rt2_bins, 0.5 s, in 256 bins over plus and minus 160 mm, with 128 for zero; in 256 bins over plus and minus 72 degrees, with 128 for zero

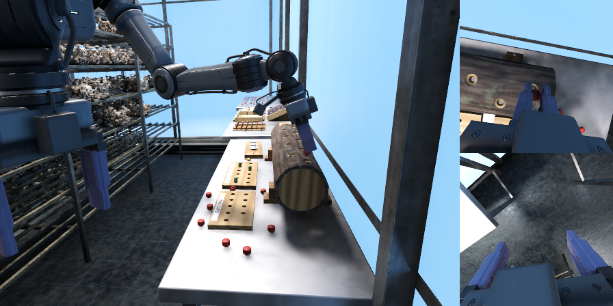R 547 -304 232, 0 0 -100, 0 -100 0, 94. L 663 266 185, 31 13 -94, 39 -92 0, 16. Base. Camera 860 -460 381, -49 83 -28, 86 50 -4

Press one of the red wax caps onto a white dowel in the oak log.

0 128 128 128 128 128 128 0 128 129 120 128 128 128 255 128 128 128
